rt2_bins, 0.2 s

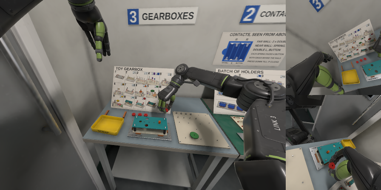R 464 -353 89, -3 -1 -100, -7 100 -1, 17, tips 14 30 124, 24 61 125, 6 62 125, -10 43 56, -22 42 51. L 516 -80 388, -1 0 -100, -94 33 1, 96, tips 15 12 123, 21 -106 124, 4 -106 125, -13 -107 122, -28 -104 102. Base. Camera 104 -41 445, 79 -37 -50, -42 -91 0

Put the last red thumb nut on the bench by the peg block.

0 135 121 126 127 128 58 250 127 129 128 128 127 128 128 128 128 128 128 128 128 128 128 128 128 128 128 128 128 0 128 128 128 128 128 128 128 128 128 128 128 128 128 128 128 128 128 128
